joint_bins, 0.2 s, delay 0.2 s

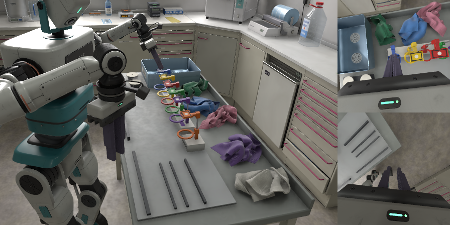R joints 115 66 -93 108 -74 106 62, 400 -331 253, 0 0 -100, -31 -95 0, 24. L joints 134 117 -108 134 -107 100 41, 318 501 188, 39 19 -90, 45 -89 0, 1. Torso joints 401. Base. Camera 662 -929 738, -17 85 -49, 98 22 3

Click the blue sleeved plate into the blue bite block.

128 127 128 127 128 128 129 49 125 130 124 128 124 123 127 0 128 128 128 128
